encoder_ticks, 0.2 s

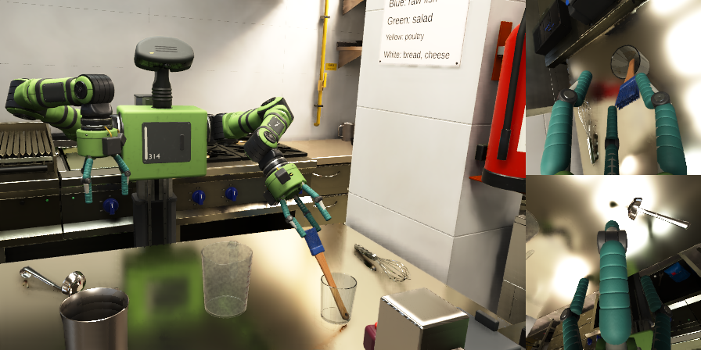R joints 120 38 -108 76 -68 95 -142, 542 -233 239, 3 1 -100, -4 -100 -1, 88. L joints 110 16 -122 62 70 -61 -122, 743 199 191, 67 32 -67, 15 -94 -29, 62. Torso joints 698. Camera 1553 -298 538, -88 40 -24, 40 92 4
3408,2479,823,2914,1271,3128,437,88,3294,2230,664,2752,2850,1351,655,62,698

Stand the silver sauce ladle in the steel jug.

3406,2585,813,3058,1218,3020,570,88,3345,2249,676,2833,2856,1302,683,62,698
